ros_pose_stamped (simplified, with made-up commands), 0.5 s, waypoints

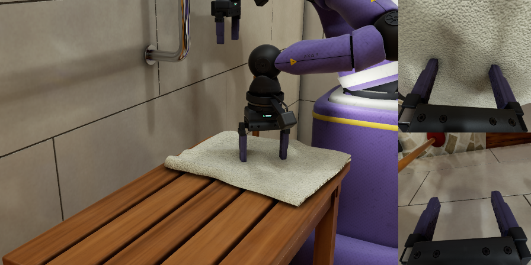R 371 72 644, 0 0 -100, 0 100 0, 68. L 137 364 469, 0 1 -100, 77 63 0, 68. Camera -207 1156 808, 50 -80 -32, -85 -52 -2
right_pose: {position: {x: 0.3707, y: 0.0721, z: 0.6444}, orientation: {x: 0.000, y: 1.000, z: -0.001, w: 0.001}}
right_gripper: {position: 0.0680}
left_pose: {position: {x: 0.1373, y: 0.3641, z: 0.4695}, orientation: {x: -0.429, y: -0.903, z: -0.004, w: 0.003}}
left_gripper: {position: 0.0680}

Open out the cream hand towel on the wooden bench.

right_pose: {position: {x: 0.3706, y: 0.0722, z: 0.6445}, orientation: {x: 0.000, y: 1.000, z: -0.001, w: 0.001}}
left_pose: {position: {x: 0.1363, y: 0.3634, z: 0.4686}, orientation: {x: -0.405, y: -0.914, z: 0.000, w: -0.001}}
